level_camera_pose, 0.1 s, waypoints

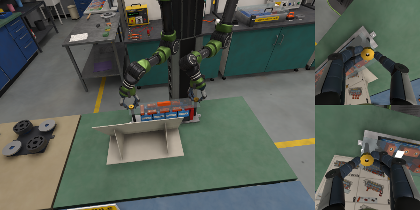R -208 708 753, 1 100 0, 93 -1 36, 24, tips 0 -24 145, 12 16 146, -12 18 146. L 179 707 785, 0 100 1, 78 1 -63, 23, tips 0 22 145, 12 -18 146, -12 -17 146. Base. Camera 859, -5 69 73, 100 7 0
R448677438501600500593499536024t500500500i500500500m500500500 L545677446500600501578501437023t500500500i500500500m500500500 B500500500

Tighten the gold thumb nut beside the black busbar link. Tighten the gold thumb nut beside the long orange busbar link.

R448677438500600499587500451008t500511497i500494498m500492498 L545677446500600501502501400007t500490497i500509497m500508498 B500500501
